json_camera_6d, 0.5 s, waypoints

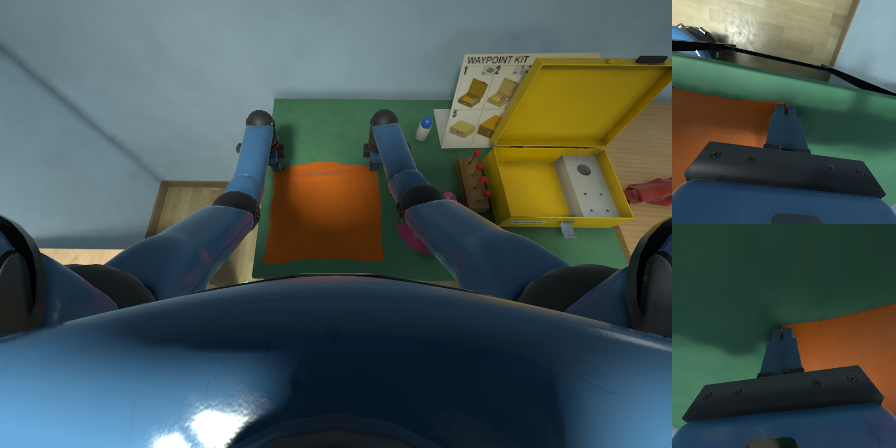R 137 -208 960, 0 35 94, 0 94 -35, 3. L -213 -204 958, 0 35 94, 0 -94 35, 3. Base. Head 0 69. Camera 834, 0 -36 -93
{"right": {"position": [0.137, -0.208, 0.960], "rotation": [1.000, 0.000, -0.002, 0.000, 0.937, -0.349], "gripper": 0.003}, "left": {"position": [-0.213, -0.204, 0.958], "rotation": [-1.000, -0.003, 0.001, 0.003, -0.936, 0.353], "gripper": 0.003}, "base": [0.000, 0.000, 0.000], "head": [0.002, 1.201]}

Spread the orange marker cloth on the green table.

{"right": {"position": [0.138, -0.190, 0.897], "rotation": [1.000, 0.003, 0.007, -0.001, 0.986, -0.169], "gripper": 0.004}, "left": {"position": [-0.213, -0.188, 0.894], "rotation": [-1.000, -0.003, 0.000, 0.003, -0.985, 0.172], "gripper": 0.004}, "base": [0.000, 0.000, 0.000], "head": [0.002, 1.201]}
